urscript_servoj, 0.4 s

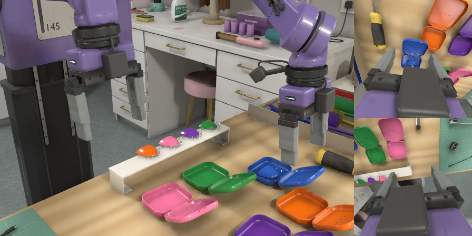R joints 124 41 58 111 -53 -83 86, 492 -149 163, 15 0 -99, 0 -100 0, 94. L joints 103 7 47 46 -32 -78 52, 682 133 86, 12 1 -99, 2 -100 -1, 91. Torso joints 695. Camera 976 -450 429, -67 61 -42, 68 74 0
servoj([2.1662, 0.7076, 1.0122, 1.9331, -0.9167, -1.4465, 1.5014]) # right
rq_move(0) # right
servoj([1.8001, 0.1209, 0.8156, 0.7973, -0.5536, -1.3620, 0.9045]) # left
rq_move(8) # left
set_torso([0.695])

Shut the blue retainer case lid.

servoj([2.1697, 0.7072, 1.0088, 1.9294, -0.9055, -1.4561, 1.5000]) # right
servoj([1.7480, 0.0814, 0.8117, 0.7184, -0.5578, -1.3440, 0.8791]) # left
